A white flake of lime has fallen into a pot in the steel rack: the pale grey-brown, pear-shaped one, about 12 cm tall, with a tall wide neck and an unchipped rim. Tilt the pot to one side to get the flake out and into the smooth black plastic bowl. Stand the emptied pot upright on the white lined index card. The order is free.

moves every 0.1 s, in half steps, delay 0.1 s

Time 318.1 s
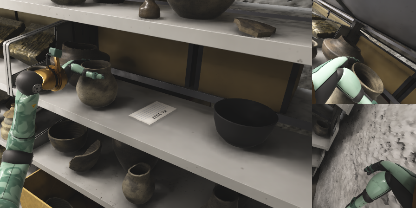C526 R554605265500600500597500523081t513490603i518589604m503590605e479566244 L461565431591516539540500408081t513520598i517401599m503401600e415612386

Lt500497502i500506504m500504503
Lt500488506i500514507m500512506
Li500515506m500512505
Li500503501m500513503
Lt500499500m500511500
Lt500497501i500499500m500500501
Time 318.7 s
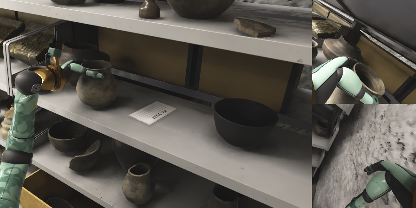C526 R554605265500600500597500523081t513490603i518589604m503590605e479566244 L460565431591516539540500408081t512513602i517411604m503413605e415612386

Lt500485504i500510503m500504501
Lt501470505i500518504m500508501
L498496496t501460503i500525504m500514500
L497488497500506500500m500515500
L498476496502512499500t502465501
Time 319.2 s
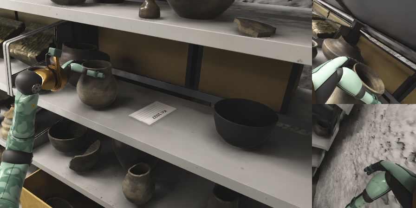C526 R554605265500600500597500523081t513490603i518589604m503590605e479566244 L460565431591516539540500408081t512507604i517413604m504414606e415612386

L511468489502514499500m500515500
L527468480502516499500
L552468468501518497500
L575470461504520498500
L581472460509522501500
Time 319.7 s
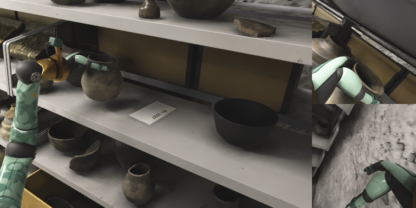C526 R554605265500600500597500523081t513490603i518589604m503590605e478566243 L467558428595515526527500404079t511506604i517413604m504414605e419606386

L576476464515522505500e532482500
L567478468523520508500t505467501m500515500e528488499
L558482472529516512500
L546482479531512513500
L541484485534510514500
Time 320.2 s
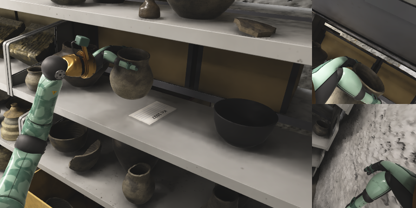C526 R554605265500600500597500523081t513490603i518589604m503590605e478565244 L488553419598519511508517402079t513506604i517413604m504414605e426600386

L539488489536506513500
L539492490536504513500
L540494492535502512500
L540494492535502512500t501467501i500521503
L537496491536502513500
